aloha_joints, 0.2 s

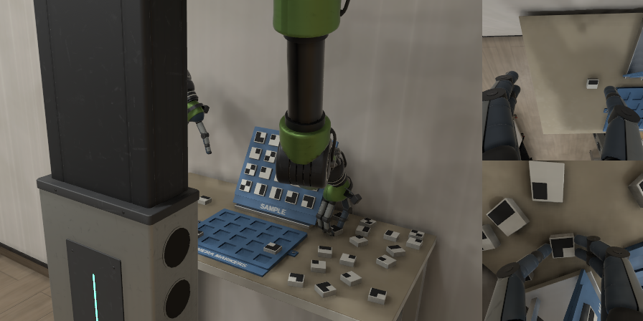R joints -15 12 69 -30 -50 -131, 577 -135 19, 0 0 -100, -93 36 0, 33, tips 0 -25 145, 12 25 146, -12 25 146. L joints 25 36 54 36 -111 65, 613 400 158, -1 0 -100, -13 -99 0, 126, tips 0 75 145, 12 -74 147, -12 -74 147. Torso joints 775. Base. Camera -629 -540 632, 81 49 -32, 52 -85 3
[0.432, 0.635, 0.943, 0.621, -1.929, 1.131, 1.00, 0.000, 0.075, 0.145, 0.012, -0.074, 0.147, -0.012, -0.074, 0.147, -0.255, 0.202, 1.201, -0.517, -0.875, -2.288, 0.26, 0.000, -0.025, 0.145, 0.012, 0.025, 0.146, -0.012, 0.025, 0.146, 0.775, 0.000, 0.000, 0.000]

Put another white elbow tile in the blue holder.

[0.432, 0.635, 0.944, 0.621, -1.929, 1.131, 1.00, 0.000, 0.075, 0.145, 0.012, -0.074, 0.147, -0.012, -0.074, 0.147, -0.254, 0.202, 1.204, -0.516, -0.877, -2.290, 0.14, 0.000, -0.017, 0.143, 0.012, 0.019, 0.145, -0.012, 0.019, 0.145, 0.775, 0.000, 0.000, 0.000]
